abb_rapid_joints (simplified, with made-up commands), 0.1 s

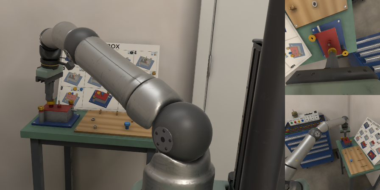R joints 44 69 -31 37 33 75 132, 486 -588 84, 8 -3 -100, 27 96 -1, 0. Torso joints 542. Base. Camera 103 604 502, 2 -95 -31, -100 -4 4
MoveAbsJ [44.3,68.9,-31.3,36.9,32.9,75.3,132.0], v10, fine, tool0;
g_MoveTo 0.0;
Set_torso [542.0];
Set_base [0.0,0.0,0.0];

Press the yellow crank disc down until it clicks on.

MoveAbsJ [44.6,69.5,-31.0,36.7,33.0,75.2,132.0], v80, fine, tool0;
g_MoveTo 0.3;
Set_torso [541.0];
Set_base [0.1,0.0,0.0];
